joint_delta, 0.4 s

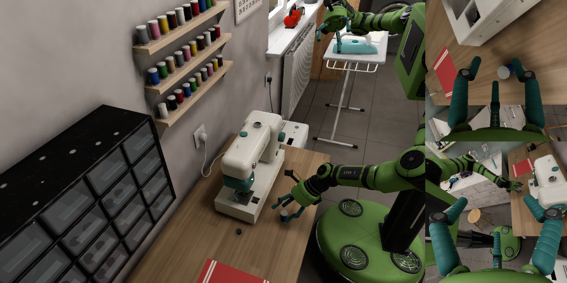R joints 51 57 -29 128 123 -66 142, 353 -62 528, -6 91 -41, 99 11 10, 102. L joints 28 63 -76 95 3 -42 -116, 463 389 63, 59 18 -78, -12 -94 -31, 63. Torso joints 867. Camera 427 1023 913, 31 -71 -63, -94 -32 -11

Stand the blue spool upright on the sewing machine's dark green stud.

R499501500500500500500500 L485469500448471525518500
